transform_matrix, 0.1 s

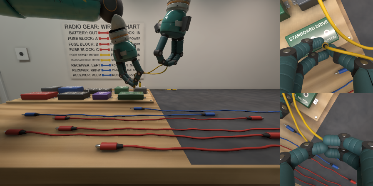R 532 -92 147, 25 8 -97, 57 -82 8, 0, tips 0 -6 129, 12 3 130, -12 4 131. L 569 25 86, 32 -24 -91, -49 -87 6, 0, tips 0 8 145, 12 -12 147, -12 -2 144. Base. Head 0 13. Camera 190 0 125, 98 0 -22, 0 -100 0
right matrix: 0.784 0.569 0.247 0.532 0.570 -0.818 0.077 -0.092 0.245 0.081 -0.966 0.147; gripper: 0.000; thumb: 0.000 -0.006 0.129; index: 0.012 0.003 0.130; middle: -0.012 0.004 0.131
left matrix: 0.811 -0.488 0.322 0.569 -0.427 -0.871 -0.244 0.025 0.399 0.061 -0.915 0.086; gripper: 0.000; thumb: 0.000 0.008 0.145; index: 0.012 -0.012 0.147; middle: -0.012 -0.002 0.144
base: 0.000 0.000 0.000
head: 0.000 0.219

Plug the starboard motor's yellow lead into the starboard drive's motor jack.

right matrix: 0.785 0.569 0.248 0.532 0.569 -0.819 0.077 -0.092 0.246 0.081 -0.966 0.147; thumb: 0.000 -0.002 0.126; index: 0.012 0.000 0.129; middle: -0.012 0.000 0.129
left matrix: 0.815 -0.487 0.314 0.575 -0.423 -0.870 -0.252 0.020 0.396 0.072 -0.915 0.084; thumb: 0.000 0.000 0.141; index: 0.012 0.000 0.142; middle: -0.012 0.000 0.143
